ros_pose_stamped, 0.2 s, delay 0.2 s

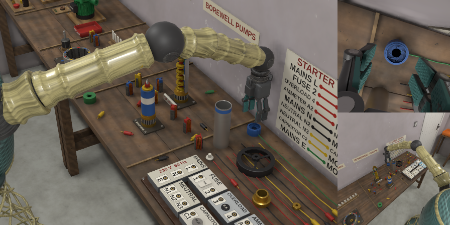R 929 -510 95, -1 1 -100, -25 -97 0, 66. Base. Camera -387 -1409 1248, 56 58 -59, 72 -70 -1
pose: {position: {x: 0.9289, y: -0.5100, z: 0.0949}, orientation: {x: -0.992, y: 0.128, z: 0.007, w: 0.002}}
gripper: {position: 0.0662}
base: {forward: 0.0000, left: 0.0000, turn_left: 0.000}

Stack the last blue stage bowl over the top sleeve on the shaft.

pose: {position: {x: 0.9309, y: -0.5132, z: 0.0681}, orientation: {x: -0.992, y: 0.128, z: 0.003, w: 0.000}}
base: {forward: 0.0001, left: 0.0000, turn_left: 0.000}
